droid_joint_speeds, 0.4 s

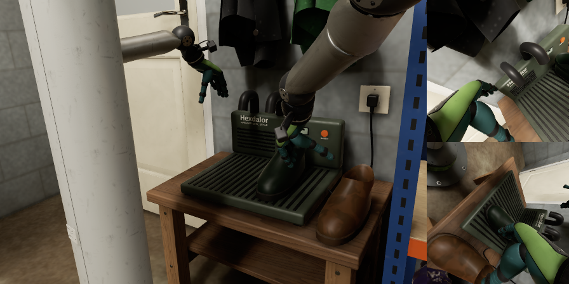R joints 17 47 -67 94 14 -32 -33, 423 -230 175, 54 -36 -76, 10 92 -37, 96, tips 15 -12 123, 21 106 124, 4 106 125, -12 107 122, -28 105 102. L joints 9 15 -21 94 3 -63 24, 534 180 275, 0 0 -100, -100 0 0, 96, tips 15 12 123, 21 -106 124, 4 -106 125, -13 -107 122, -28 -104 102. Camera -295 -599 487, 69 66 -31, 68 -73 -6

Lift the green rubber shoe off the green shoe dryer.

[0.69, -0.27, -0.52, -0.30, 1.36, 0.15, -0.69, 0.00, 0.000, 0.000, 0.000, 0.000, 0.000, 0.000, 0.000, 0.000, 0.000, 0.000, 0.000, 0.000, 0.000, 0.000, 0.000, 0.00, 0.00, 0.00, 0.00, 0.00, 0.00, 0.00, 0.00, 0.000, 0.000, 0.000, 0.000, 0.000, 0.000, 0.000, 0.000, 0.000, 0.000, 0.000, 0.000, 0.000, 0.000, 0.000]
